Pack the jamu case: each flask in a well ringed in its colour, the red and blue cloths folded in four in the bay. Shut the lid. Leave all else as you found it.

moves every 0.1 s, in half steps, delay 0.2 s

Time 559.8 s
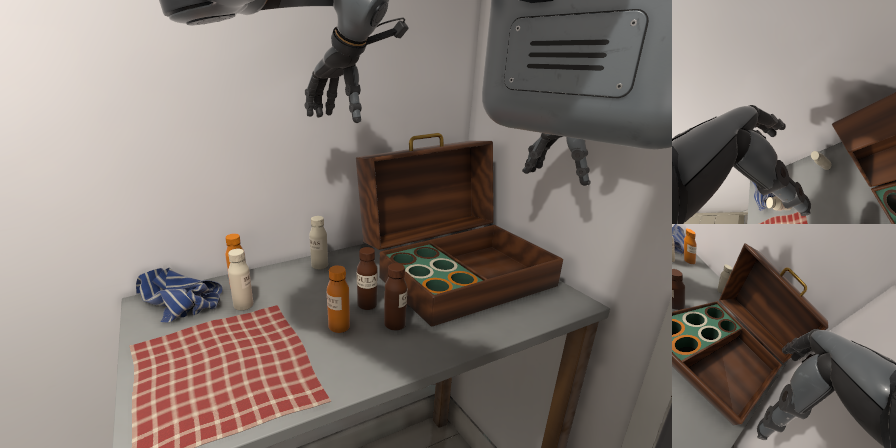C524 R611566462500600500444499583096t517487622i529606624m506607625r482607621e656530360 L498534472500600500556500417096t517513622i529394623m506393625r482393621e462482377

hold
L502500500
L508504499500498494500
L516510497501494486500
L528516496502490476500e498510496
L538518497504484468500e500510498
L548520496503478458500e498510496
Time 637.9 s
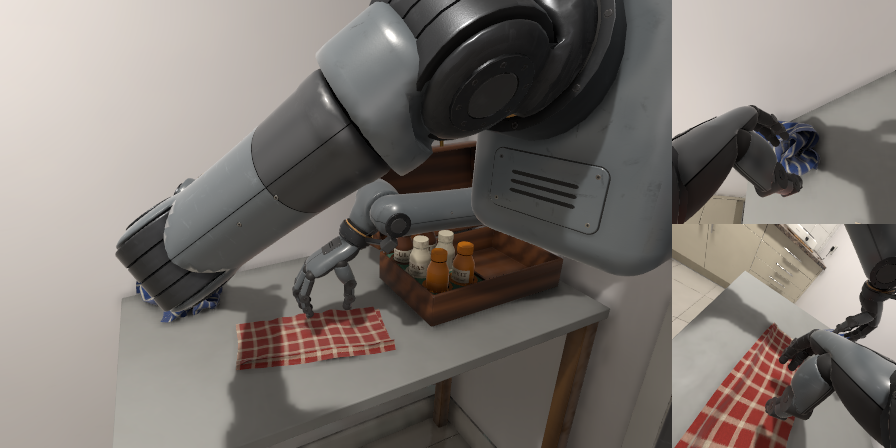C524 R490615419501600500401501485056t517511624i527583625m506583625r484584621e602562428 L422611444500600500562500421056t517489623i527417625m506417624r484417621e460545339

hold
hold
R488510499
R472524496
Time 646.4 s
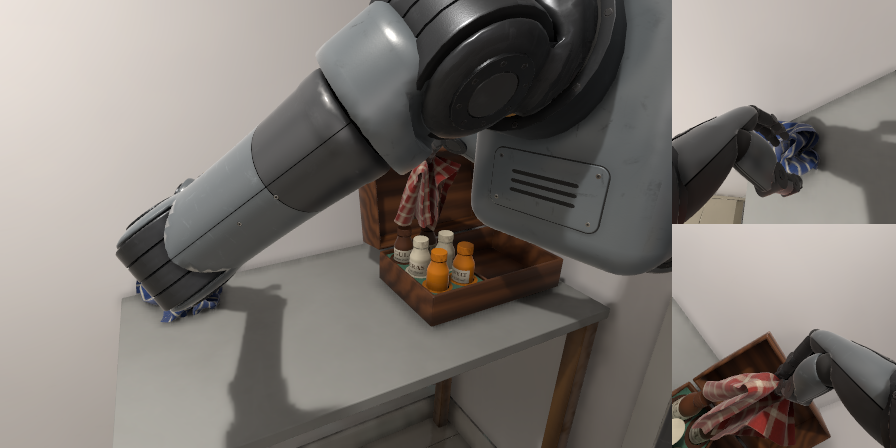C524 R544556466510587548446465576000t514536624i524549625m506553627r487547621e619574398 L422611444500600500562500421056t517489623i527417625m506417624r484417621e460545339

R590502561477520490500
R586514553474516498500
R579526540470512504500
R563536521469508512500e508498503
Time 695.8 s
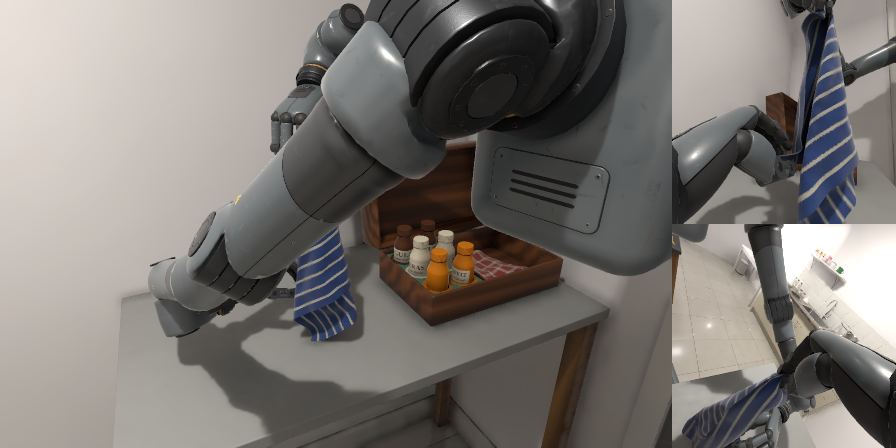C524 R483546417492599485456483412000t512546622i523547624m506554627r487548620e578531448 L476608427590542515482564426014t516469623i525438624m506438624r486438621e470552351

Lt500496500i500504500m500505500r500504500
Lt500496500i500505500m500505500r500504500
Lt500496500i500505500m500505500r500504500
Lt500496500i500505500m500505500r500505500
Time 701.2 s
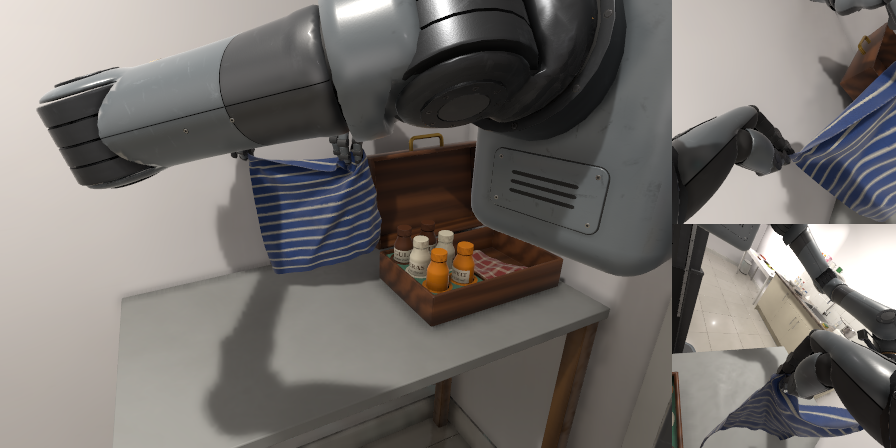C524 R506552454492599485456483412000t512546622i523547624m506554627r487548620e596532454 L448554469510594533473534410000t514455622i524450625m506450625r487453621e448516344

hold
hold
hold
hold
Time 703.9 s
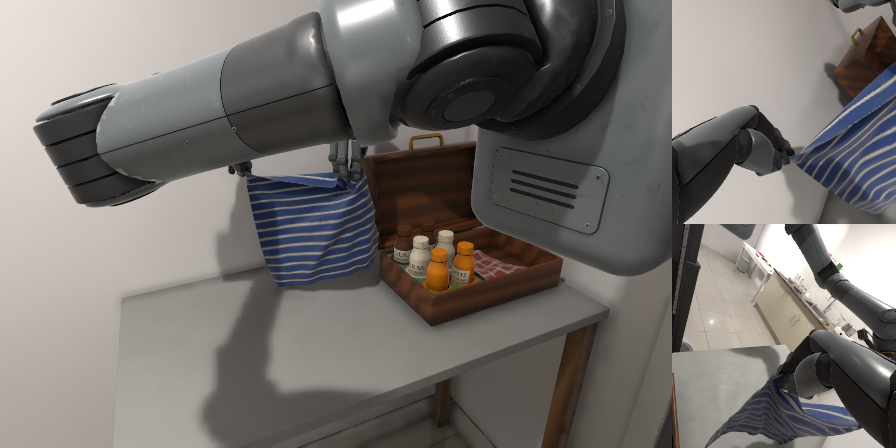C524 R505563447492599485453483413000t512546622i523547624m506554627r487548620e599538451 L445565463510594533473534410000t514455622i524450625m506450625r487453621e448521338

R481554430 L479556432492500503500
R480552426498500502500 L477552428490500503500
R479552428 L477552428490500503500
R479550428498500502500 L479550430490500503500e499492460
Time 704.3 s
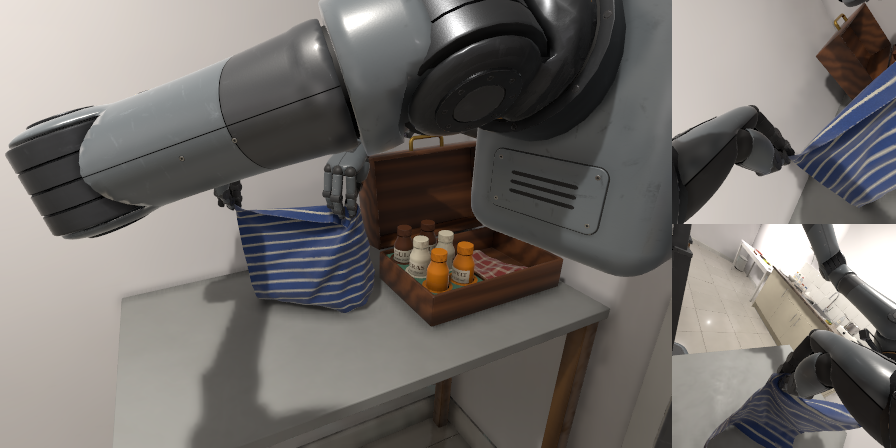C524 R500576433491598484453481414000t512546622i523547624m506554627r487548620e599546446 L441578449508596528473529408000t514455622i524450625m506450625r487453621e448523328

R479550428498500502500 L479550430490500501500e501492462
R479548428498500502500 L479548430490500501500e503496462
R481546430498500502500 L479546432490500503500e503496466
R481544432498500502500 L479544434490500503500
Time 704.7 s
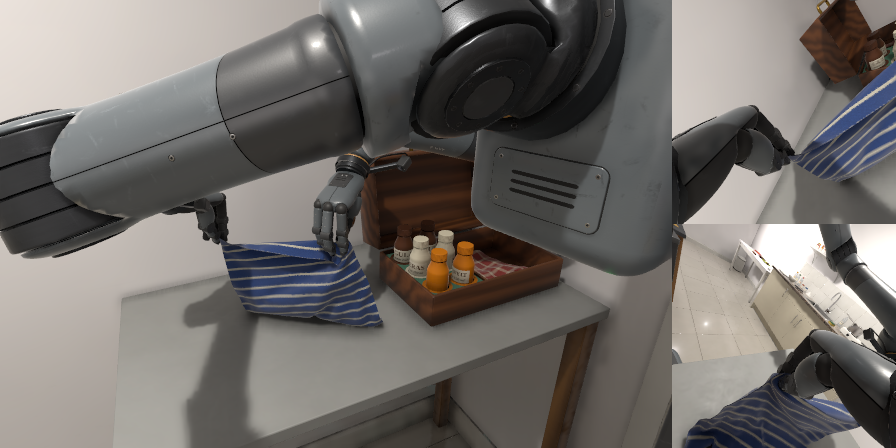C524 R496588417490598482453479414000t512546622i523547624m506554627r487548620e596552439 L436590433507598521472522406000t514455622i524450625m506450626r487453621e448522319

R481542432498500502500 L481544434490500503500
R481542432498500502500 L481542432490500503500
R481542432498500502500 L479542432490500503500
R481542432498500502500 L479542434488500503500
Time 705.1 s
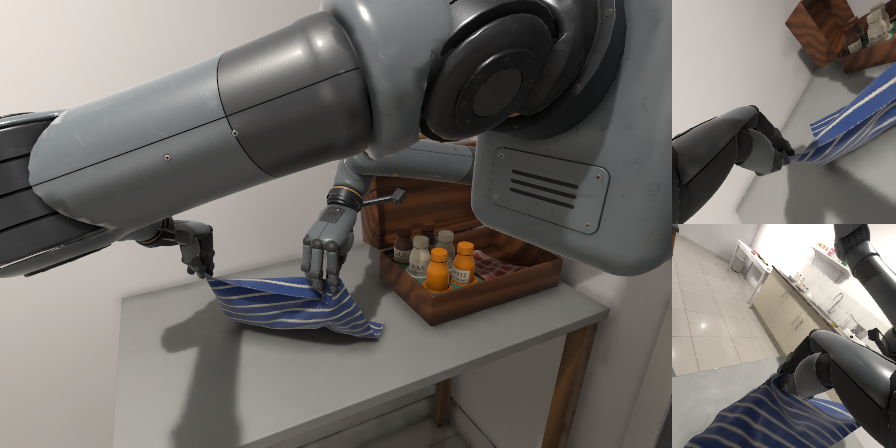C524 R491597402489597480453477415000t512546622i523547624m506554627r487548620e593557433 L431599418504599513472514405000t514455622i524450625m506450626r487453621e449521312

R479540432498500502500 L479542434488500503500
R481540432498500502500 L481542434490500503500
R483538439498500502500 L482538441492500503500
R486530451 L486530453492500503500
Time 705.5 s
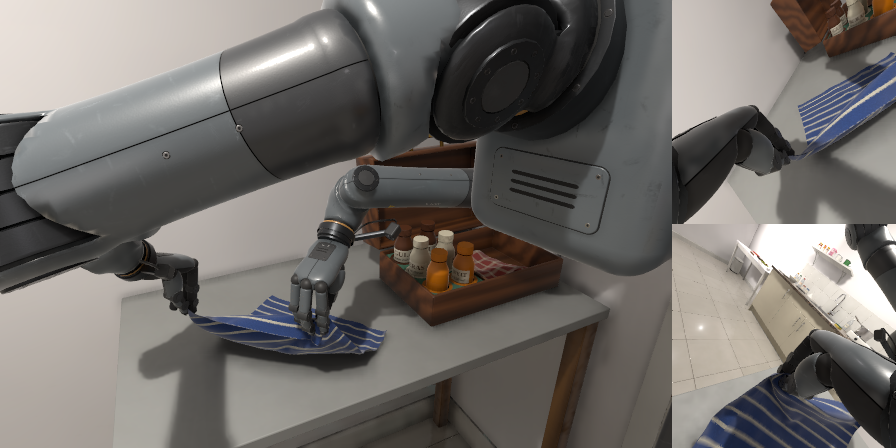C524 R487606388489597479453476415000t512546622i523547624m506554627r487548620e589560427 L427608405502600506472506404000t514455622i524450625m506450626r487453621e450521308

R490520467 L490520467494500502500
R497510484 L495510484
hold
hold
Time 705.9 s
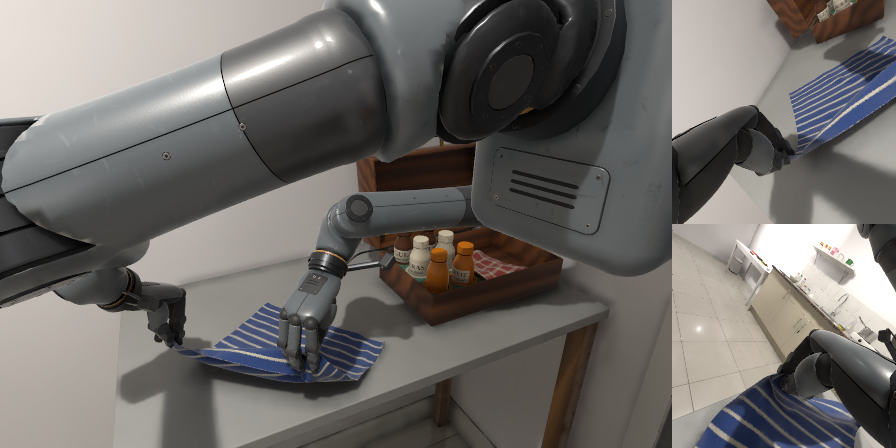C524 R484613377488597478453475415000t512546622i523547624m506554627r487548620e585562421 L424615393501600500472501404000t514455622i524450625m506450626r487453621e451521305

hold
hold
hold
hold
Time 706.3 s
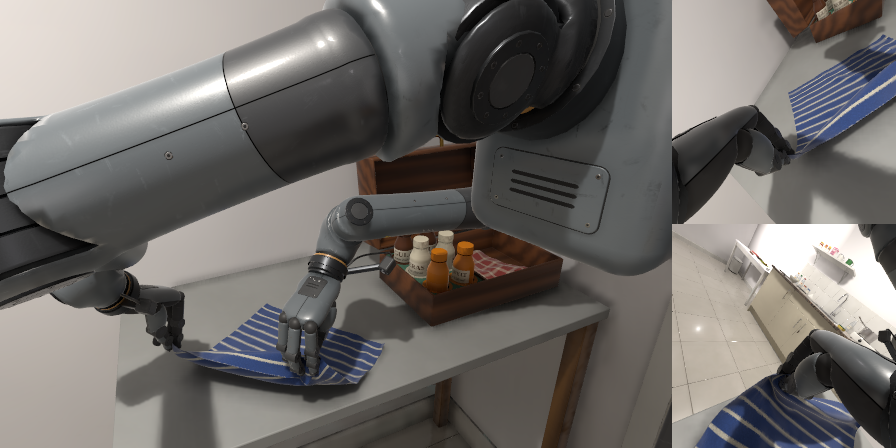C524 R484613377488597478453475415000t512546622i523547624m506554627r487548620e585562421 L424615393501600500472500404000t514455622i524450625m506450626r487453621e451521305

hold
R506498506 L509494513502502500500e496492506
R513494515 L518486525e495492508
R520490524502500500500 L527478540504504500500e497498510
R526488532502502498500 L538472555508506499500e497502514
R529488538504502498500 L545470566508506497500e494506524
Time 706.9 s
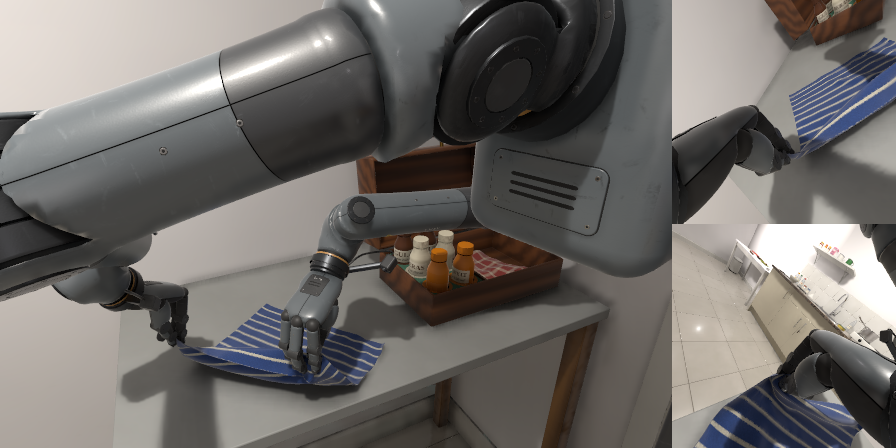C524 R486612379488597478453475415000t512546622i523547624m506554627r487548620e588562423 L426613397501600502470502404000t514455622i524450625m506450626r487453621e450520306

R533492543504502496500 L549472572508506497500
R531498540504502496500 L549482570508506499500
R529504536504502498500 L545498564506504498500
R528512534504502496500 L542510559504504498500
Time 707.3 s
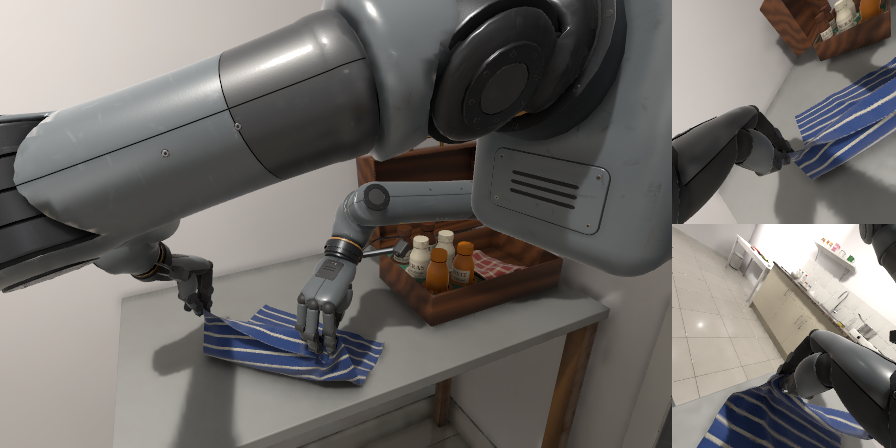C524 R491610386489598481451478415000t512546622i523547624m506554627r487548620e593562427 L435607410503600507467508406000t514455622i524450625m506450626r487453621e449522310

R526518532504502496500 L540520557502506500500
R526522530504502496500 L538526555500506500500
R526524530 L540530555500504500500
R524524530504502498500 L538530555500504502500e510526553
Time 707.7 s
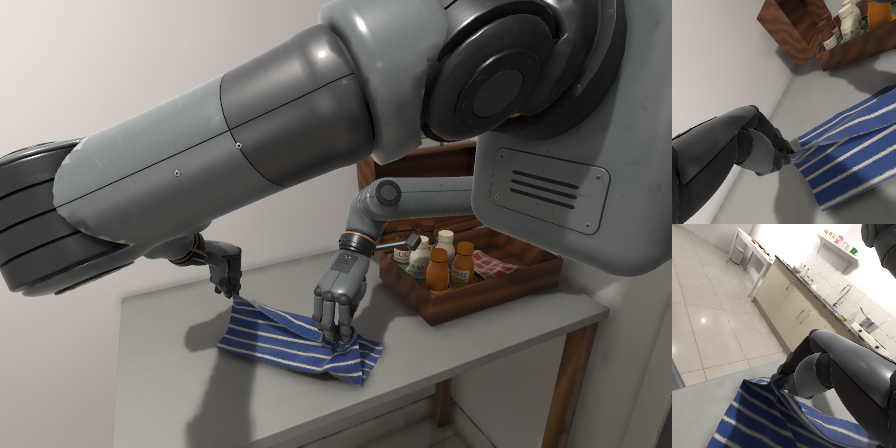C524 R498613395491598485449482416000t512546622i523547624m506554627r487548620e601561430 L445610425504599510462511408000t514455622i524450625m506450626r487453621e450530322

R522524528506502496500 L536532551500504502500e512522553
R518524521506502496500 L531532542498504502500
R515528519506502496500 L526534532494502502500
R513532517506500494500 L518536527492500503500
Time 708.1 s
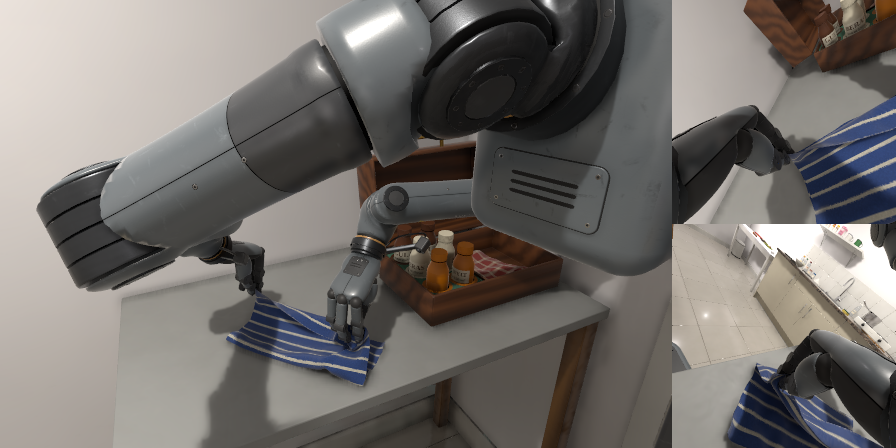C524 R503618402493599489448487416000t512546622i523547624m506554627r487548620e604561431 L453617437504600509460510409000t514455622i524450625m506450626r487453621e453535333

R511530515506500494500 L516538525492500505500
R507526513506500496500 L512534521494500506500
R505524510506500496500 L511528517494500504500
R504512506 L505516508
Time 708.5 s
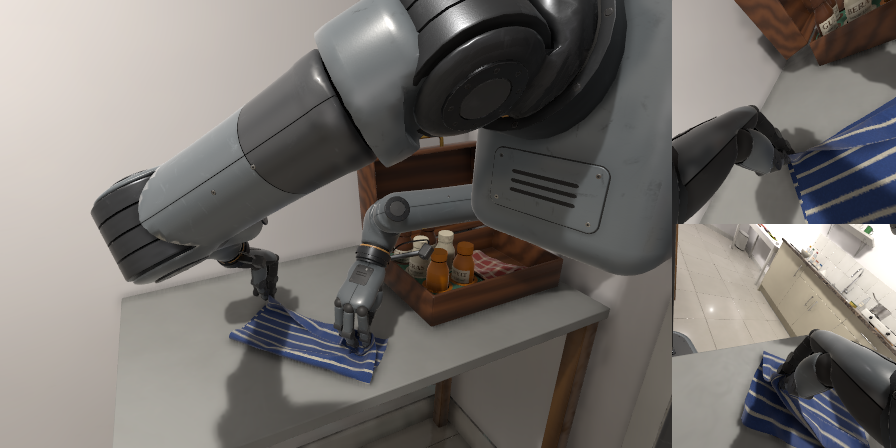C524 R506625405496600493447492416000t512546622i523547624m506554627r487548620e604561431 L457625442502600503459503409000t514454622i524450625m506450626r487453621e457539342

R502504502
R500500500502500500500 L500498500500500502500
R500500498
L500500500
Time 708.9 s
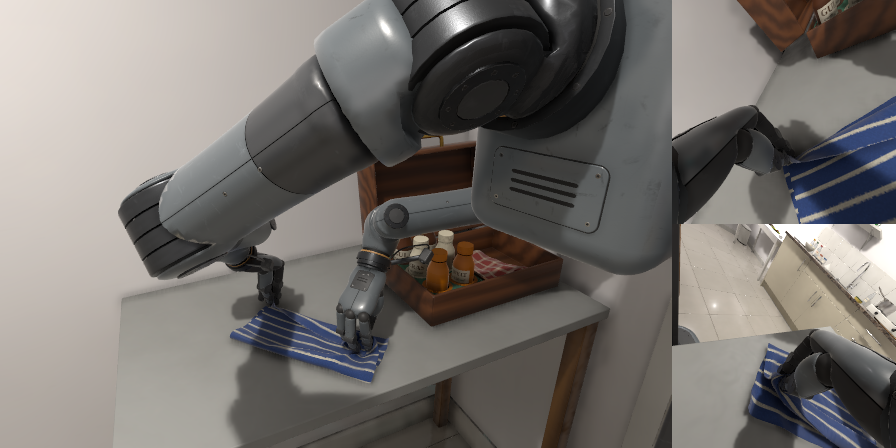C524 R507628407497600495447495416000t512546622i523547624m506554627r487548620e604561431 L458628444500600500459500409000t514454622i524450625m506450626r487453621e458540345

L500500500
hold
Rt511536479i498478488m500483491
Rt508521489i499491495m500493494r499509502 L500500500498502500500
Rt504491500i501516502m500513498r498522502 L500500502496502502500
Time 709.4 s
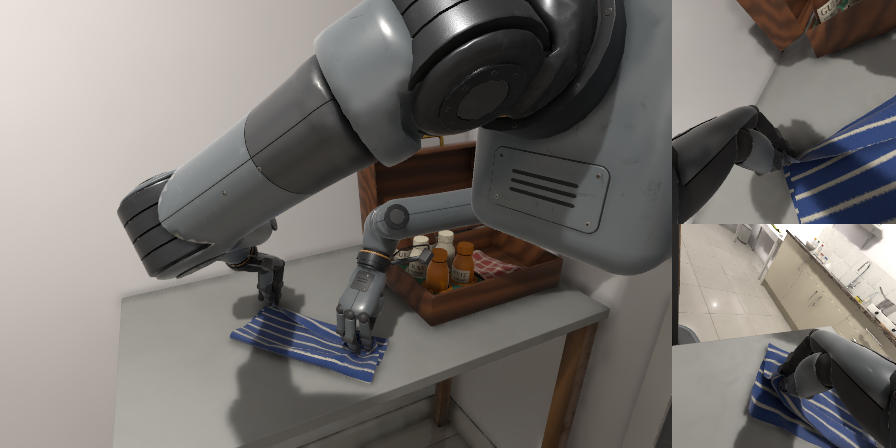C524 R507628407497600496447495416000t512546622i523547624m506554627r487548620e604561431 L458628444500600500459500409000t514454622i524450625m506450626r487453621e458540345

Rt504471502i503532501m500522498r497531501 L502500504496500504500
R502500502t501463502i503532501m500524499r498523500 L502500502494500504500
Rt504468501i502525499m500517499r499511499 L502500500494500502500
Rt503483499i501511499m500509499r499507499 L500500500494502502500
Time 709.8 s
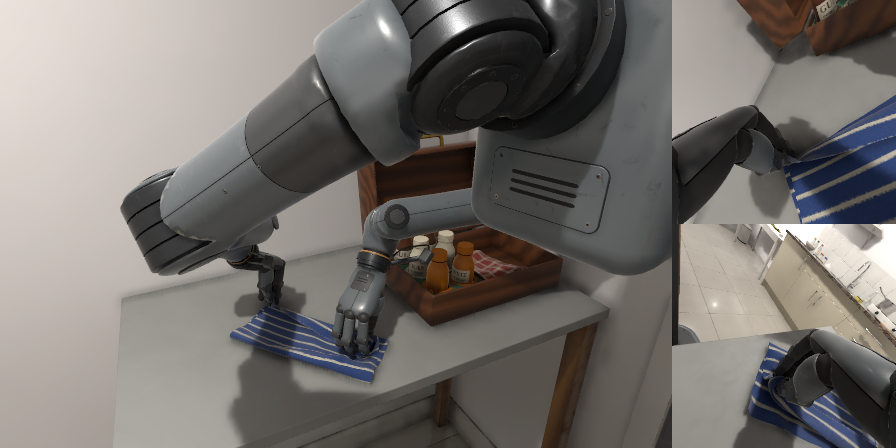C524 R507628407497600496447495416033t515524624i526573625m506574625r485576622e604561431 L458628444498600497459496409000t514454622i524450625m506450626r487453621e458540347

Rt504491499i500504500 L500500502496502504500
Rt501498500 L502500504496500504500
Rt500502500i500499500 L502500502494500504500
Rt499503501r500499500 L502500502494502502500
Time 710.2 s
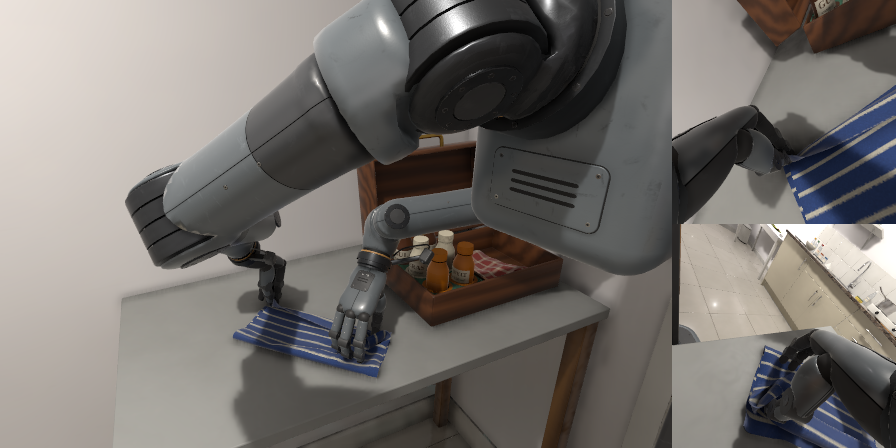C524 R507628407497600496447495416060t518507623i527584625m506583624r484583621e604561431 L458628445496600493458492409000t514454622i524450625m506450626r487453621e459539349

R502500502t500507501i500496500m500498500r501494500 L502500502494502502500
Rt500511500i500494500m500496500 L502500502496500504500
Rt500508500i500496500m500497500r500495500 L500500502496500504500
Ri500497500m500497500r500496500 L500500502494502504500
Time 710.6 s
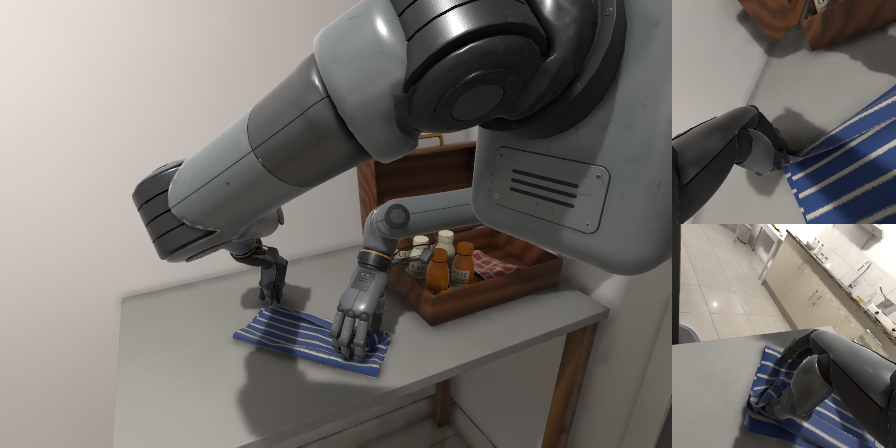C524 R507628407497600496447495416050t517514624i527580625m506581624r485579621e604560431 L458628445495599489458487410000t514454622i524450625m506450626r487453621e459539351

Ri500498500m500497500r500495500
Rm500497500 L502500502496500502500
Ri500498500m500497500r500496499 L502500502494500504500
L502500502494500504500
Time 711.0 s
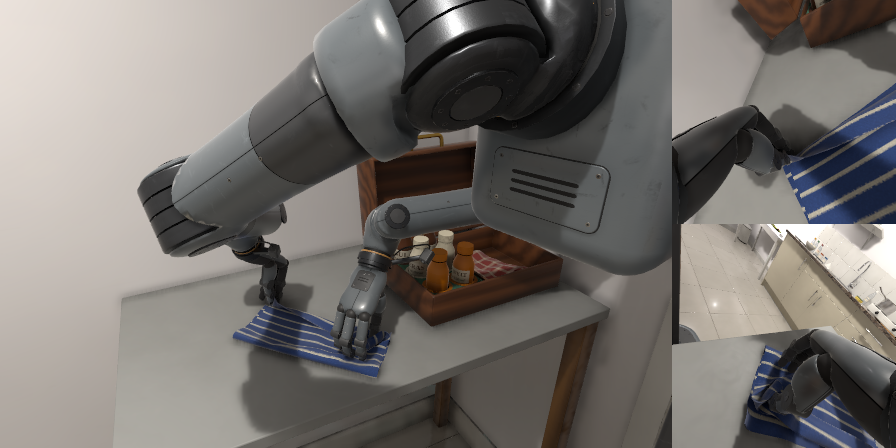C524 R507628407497600496447495416042t517518624i526577624m506578624r485573621e604561431 L458628445493599485458483411000t514454622i524450625m506450626r487453621e460538353

R502500502r500498500 L502500502494502504500
Ri500499500m500499500r500498500 L500500502494502502500
Rm500499500 L500500502496500502500
L502500502496500504500
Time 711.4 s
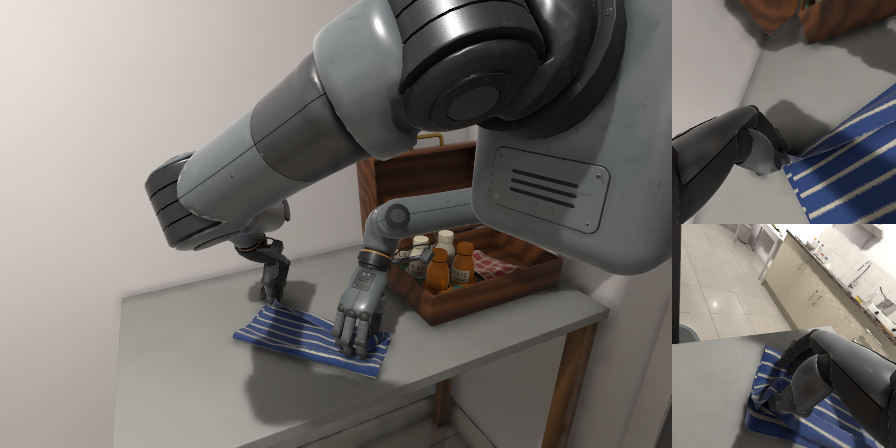C524 R507628407497600496447495416040t517518624i526575624m506576624r485570621e605560431 L459628446491598480458478412000t514454622i524450625m506450626r487453621e461538356

Ri500499500m500499500r500499500 L502500502494502504500
L500500502494500502500
R502500502 L500500502496500502500
Rm500499500 L502500502496502504500
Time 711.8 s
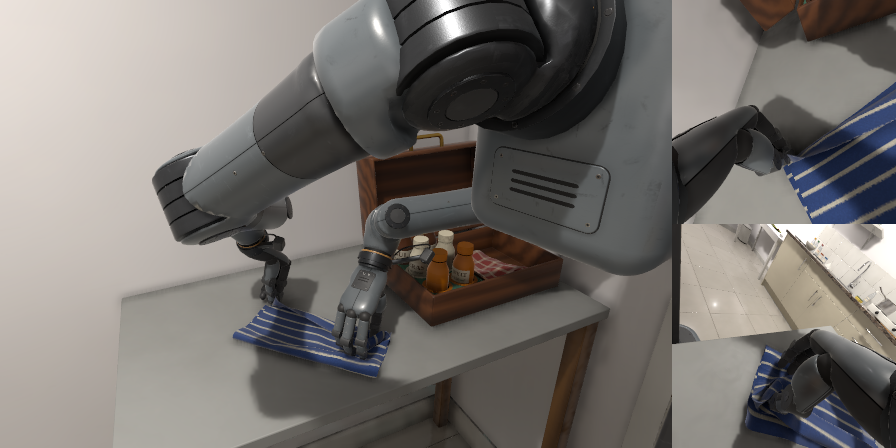C524 R507628407497600496447495416039t517518624i526574624m506575624r485569621e605560431 L459628446489596476458474413000t514454622i524450625m506450626r487453621e462537358

L502500502494502504500
hold
Rt500501500r500499500 L500500502498500502500
Ri500499500
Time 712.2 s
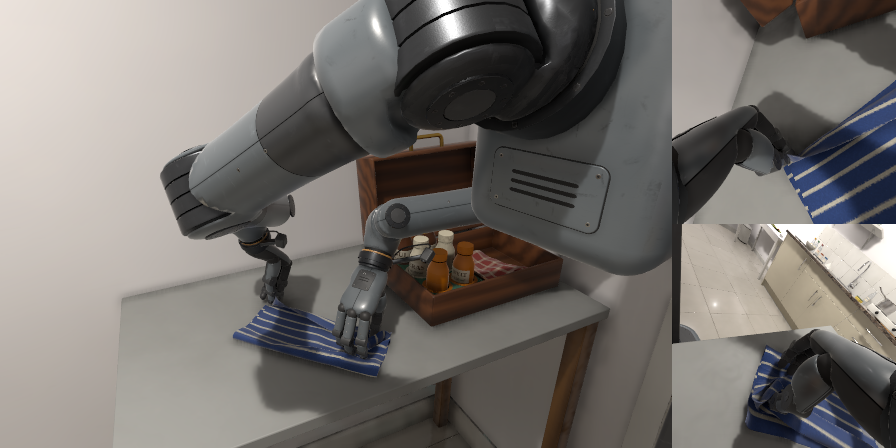C524 R507628408497600496447495416039t517518624i526574624m506574624r485569621e605560431 L459628446487595473458470414000t514454622i524450625m506450626r487453621e463537360

hold
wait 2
R500488502
R502476502
R498464496
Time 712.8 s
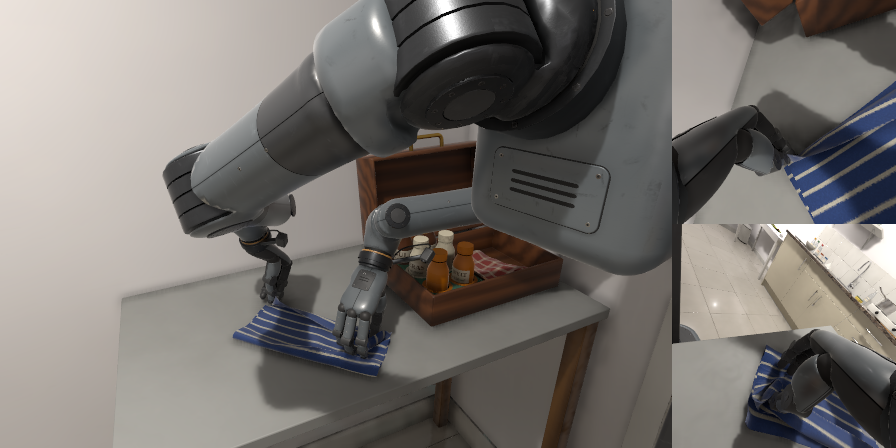C524 R507627408498600496447495416038t517519624i526573624m506574624r486568621e605560431 L459628446486595473458469415000t514454622i524450625m506450626r487453621e463537361

R495458490t500495500i501506500m500506500r499511500
R491464487t500491500i501509500m500509500r499513500
R491476489m500508500r499513500
R494486494
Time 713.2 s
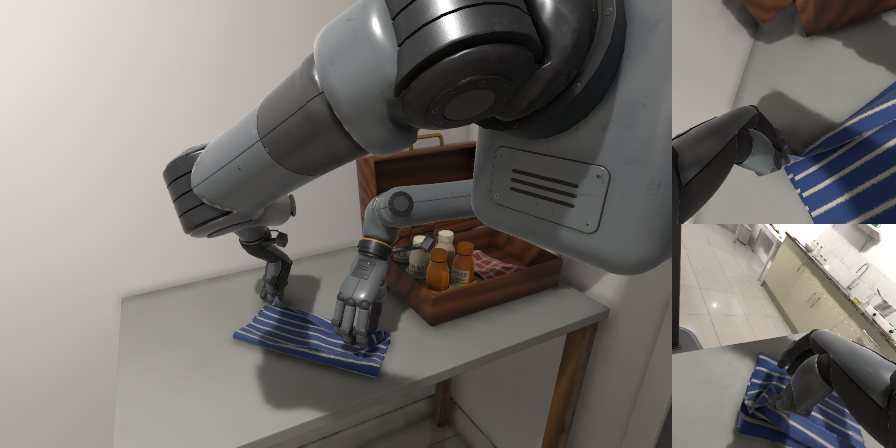C524 R507620406497600496447495416043t517517624i526576625m506577624r485574621e605559433 L459628446486595473458469415000t514454622i524450625m506450626r487453621e463537361

Ri500502500
hold
hold
L500498500t509464478
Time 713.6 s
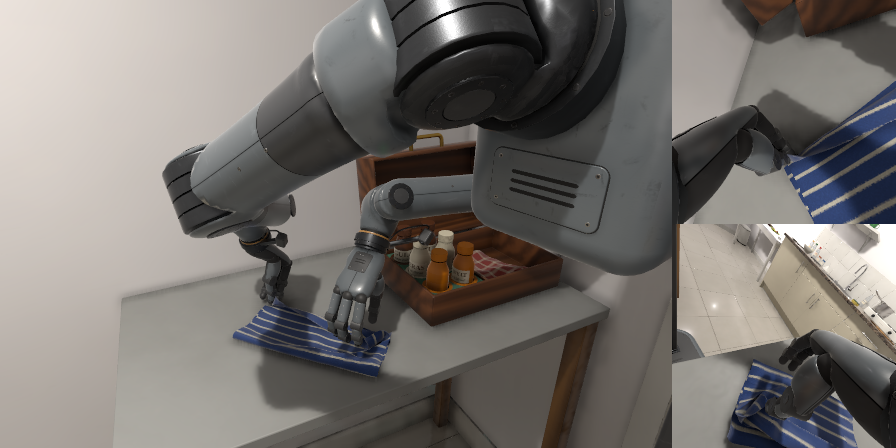C524 R506617405497600496447495416056t517510624i527583624m506583624r484583621e605559433 L459628446486595473458469415000t514454622i524450625m506450626r487453621e463537361

R500498500 Lt507475486i499515493m500508494r500496500
L500496500t504496497i500500498m500495499r499492500
R500496500 Lt503512501i501489500m500490499r499488500
L502498500t504515502i501486501r499492500
R500498500 L502498500t505518503i501486500m500494500r499492500
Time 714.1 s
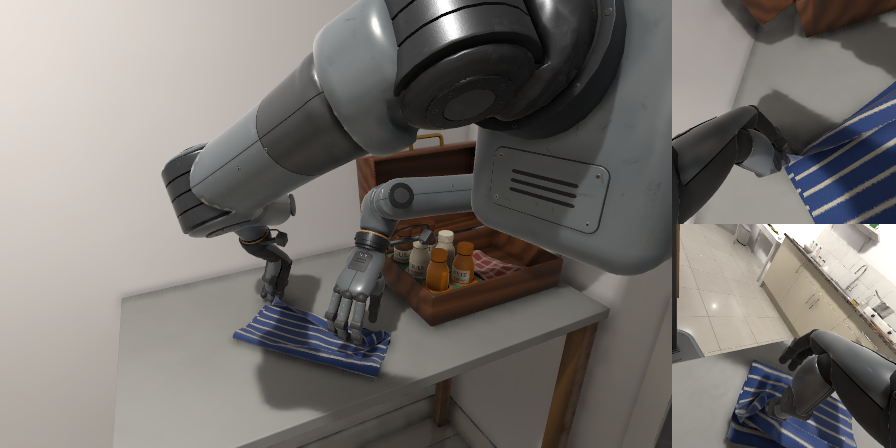C524 R506617405498600496447495416056t517510624i527583624m506583624r484583621e605559433 L459628446486595473458469415000t513454621i524449624m506446625r487447621e463537360

R500498500 L500496500t502509501i501494500m500497500
R500496500 L500496502t500502500i500500499
R502498502498506500500 L502490506t499498500i500502500
R502500504498514500500 L505484508
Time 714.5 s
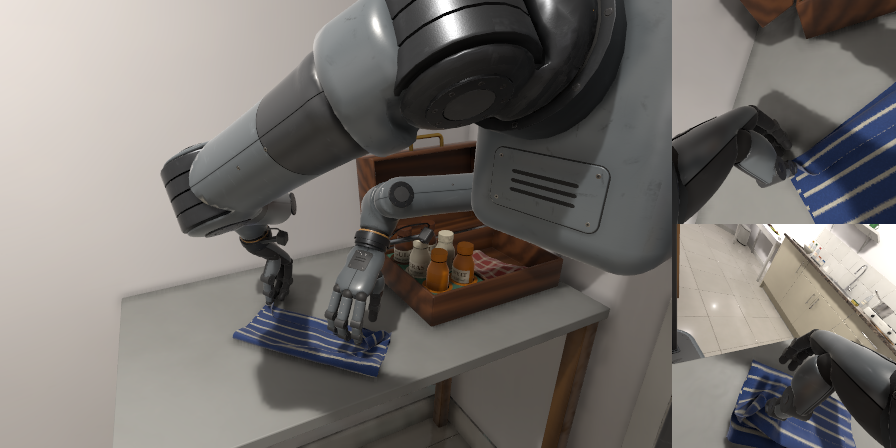C524 R506616405497600496447495416056t517510624i527583624m506583624r484583621e605559433 L459627447486595473458469415017t518471624i525436624m506439625r486438621e463537360

R503500508500524500500 L505478510500498500500
R505498510500530500500 L506474506502496498500
R505498512498534498500 L503466490506492496500
R503498514498538498500 L500462470508484495500e460482443
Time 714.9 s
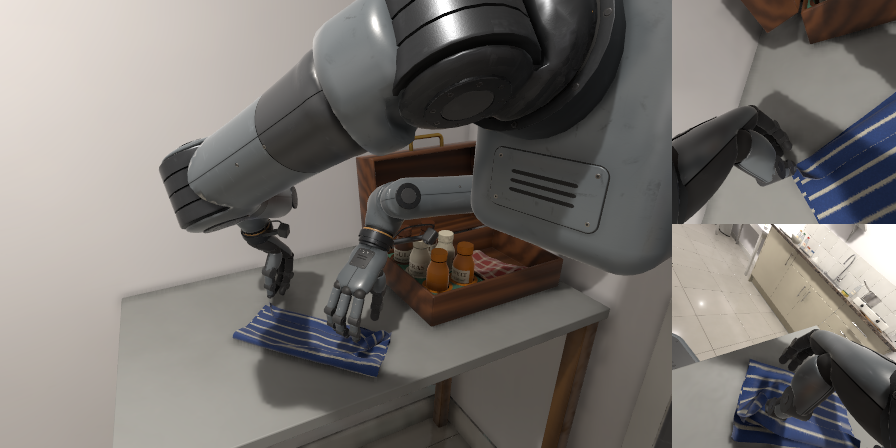C524 R506616407497600496434495425056t517510624i527583624m506583624r484583621e610560431 L460623449487595473459470414014t517469624i525438624m506438625r486437621e462535360

R503498512500538498500 L508466448513478491500
R503498510500536500500 L520476427515474489500
R505500512500536500500 L535490414515474489500
R505498514500536498500 L545502409515474489500
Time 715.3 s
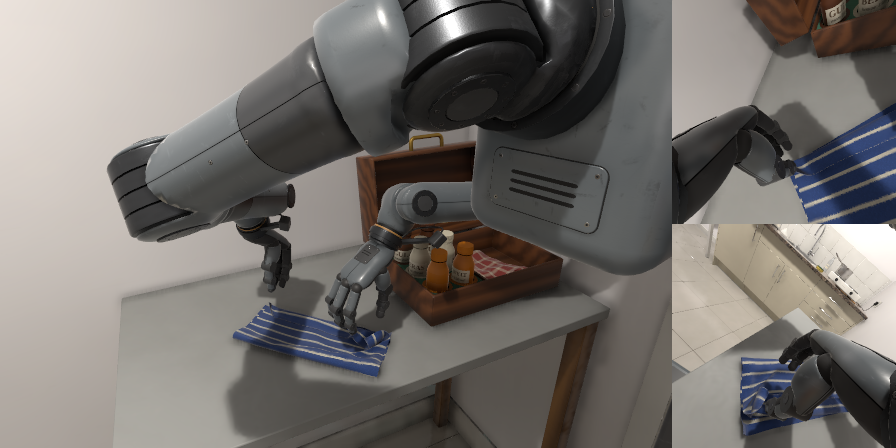C524 R507616410497600495415495447056t517510624i527583624m506583624r484583621e616563426 L462616439496598481471480406014t517469624i525438624m506438625r486437621e453532342

R505498514498538498500 L549510407515474489500
R503498512498538500500 L549510407515474489500
R503500512500536500500 L549510407515474489500
R501500512500536498500 L547510407515476489500
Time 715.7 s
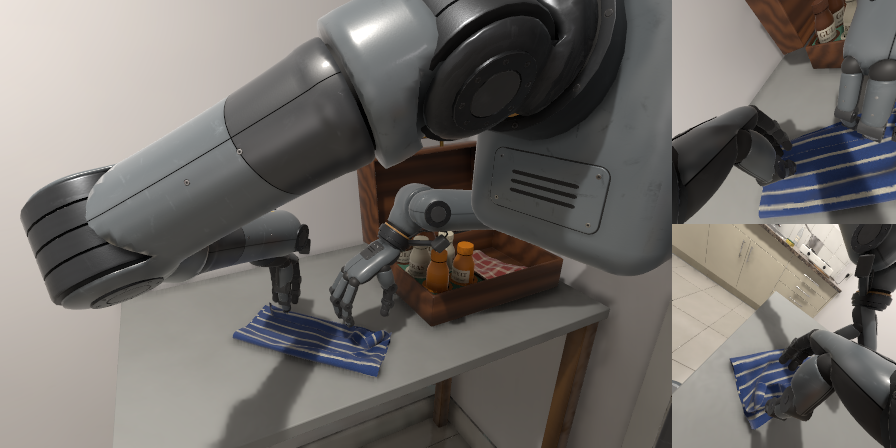C524 R508615413497600494404495474056t517510624i527583624m506583624r484583621e621567419 L473617419506600492490493401014t517469624i525438624m506438625r486437621e453535317

R499502510500536498500 L547512407515476489500
R495506508500536500500 L547514409515474491500
R492508503498536500500 L548518425511478493500
R490510501498536500500 L546524447508484495500
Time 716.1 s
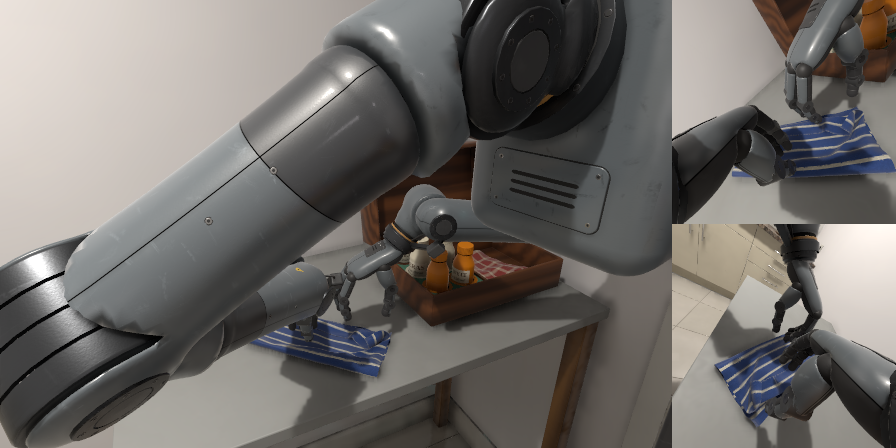C524 R508616416496600495400496498056t517510624i527583624m506583624r484583621e622570412 L482618402513599504506503400014t517469624i525438624m506438625r486437621e461537298

R486514501498538500500 L544532479506490496500
R482516499498538500500 L542536505
R480516496500534500500e477510454 L535532515500498498500
R480516496500532500500e480504474 L529528514
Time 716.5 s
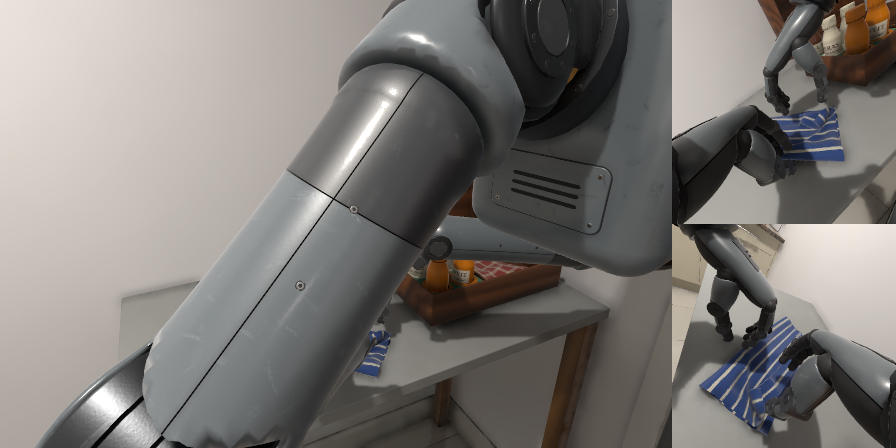C524 R505618416495600493404497527056t517510624i527583624m506583624r484583621e620573399 L493624394516598512516509402014t517469624i525438624m506438625r486437621e477544282

R486512497500526502500e485502489 L517522509
R490506497500518502500e490500495 L506516504
R496504498 L500510500
hold
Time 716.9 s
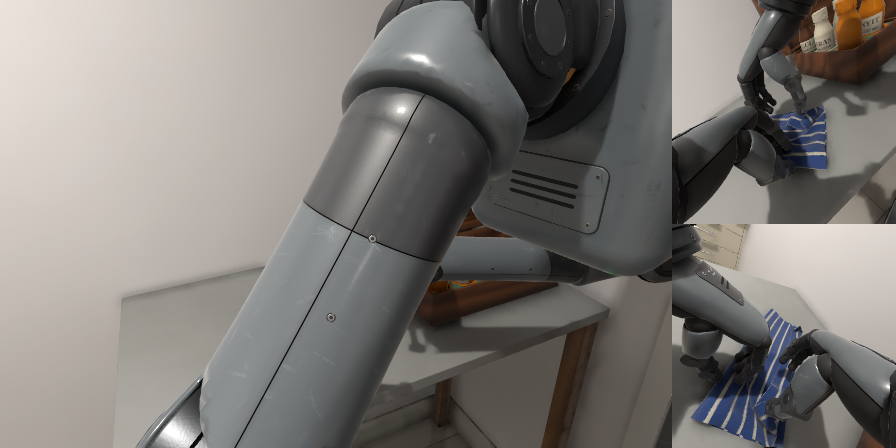C524 R501621415493600494413497548056t517510624i527583624m506583624r484583621e615575392 L498630396516598512517509402014t517469624i525438624m506438625r486437621e483552285

hold
hold
R498504498e499500508 L500502500498500502500
R498512496e501500514
R496518496e499500516 L500502500498500500500
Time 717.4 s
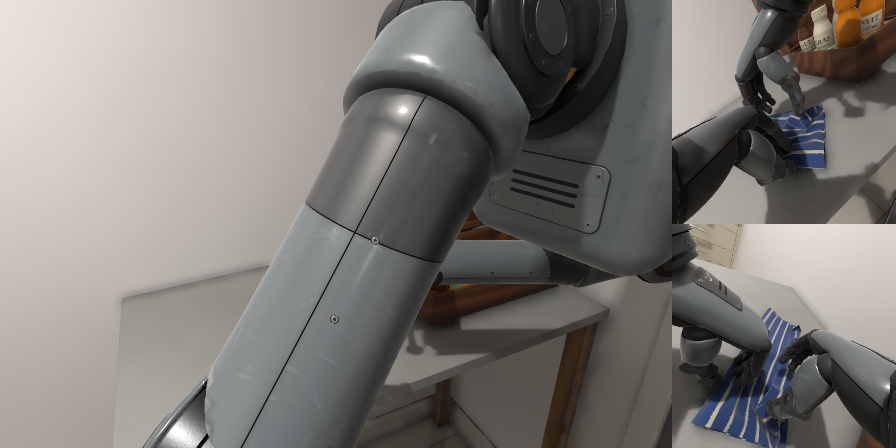C524 R501621415493600494413496549056t517510624i527583624m506583624r484583621e615575393 L498630396516598511517509402014t517468624i525438624m506438625r486437621e483552285

R496520494e499498514 L500502500496500500500
R496520494e499498514
R498520496e499498514 L500502500496502500500m500499500
R500518498e501498516
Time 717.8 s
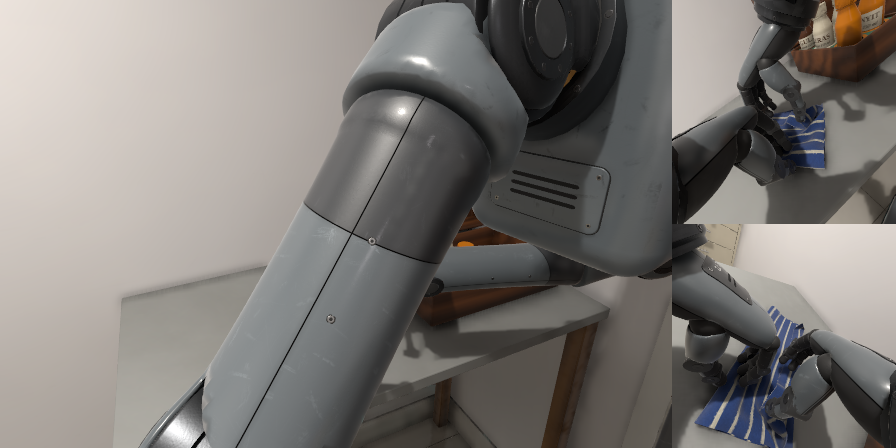C524 R501625414493600494413496549056t517510624i527583624m506583624r484583621e615574395 L498630396516598510517507402014t517468624i525438624m506438624r486437621e482552286

R500516500e501498516 L500504500498500500500
R500510500e499498510 L500504500496500502500m500500501
R500508500
Rt499501500
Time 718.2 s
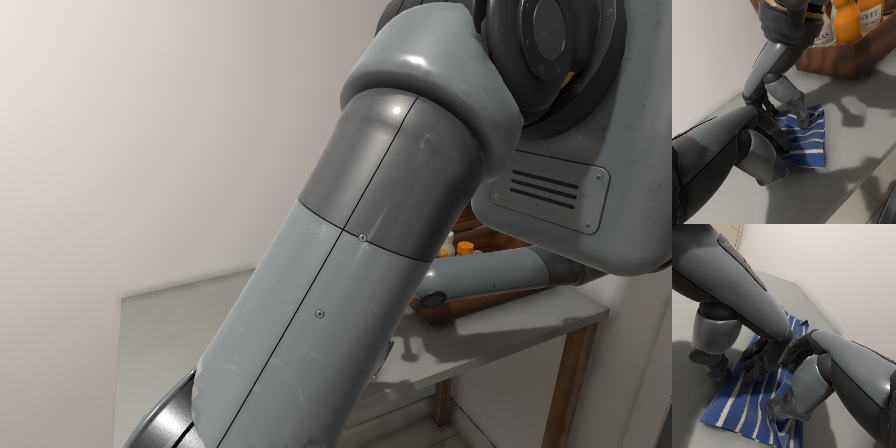C524 R500629413493600494413496549056t517510624i527583624m506583624r484583621e615574399 L498630396515599507516505401014t517468624i525438624m506438624r486437621e481552287

hold
hold
R506506506t500502500
R515504519500502500500
R522504528
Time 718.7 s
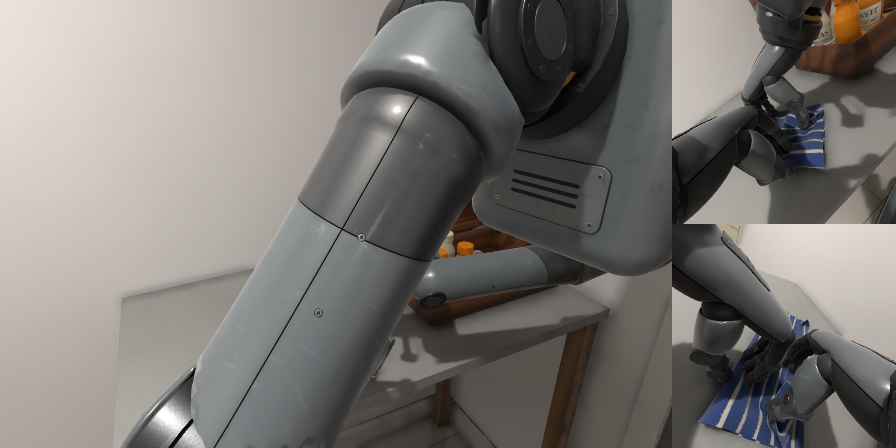C524 R500629413493600494413497549056t517510623i527583624m506583624r484583621e615574400 L498630396515599507516504401014t517468624i525438624m506438624r486437621e481552287

R524504534502502498500
R526504534504502498500t498500500
R526504534
R526506534502502498500
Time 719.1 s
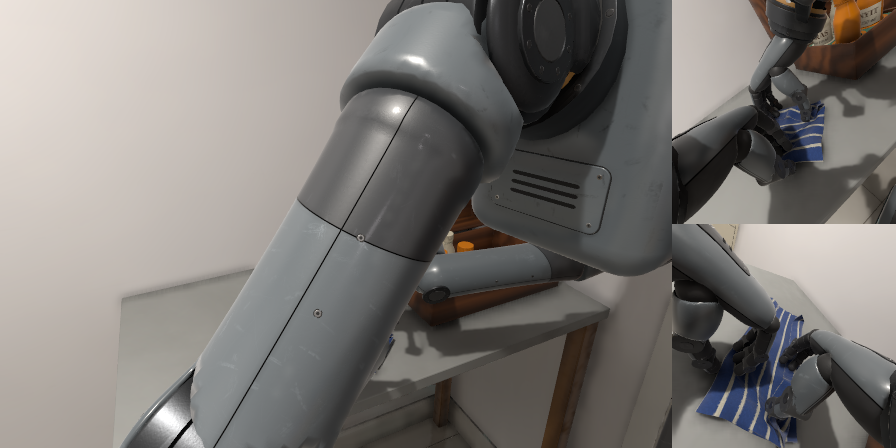C524 R504629419493600495414497550054t518512623i527583624m506583624r484583621e618573402 L498630396515599507516504401014t517468624i525438624m506438624r486437621e481552287

R525506536t497499500
R525504536502502498500
R524504534t496498500
R516504525502502500500
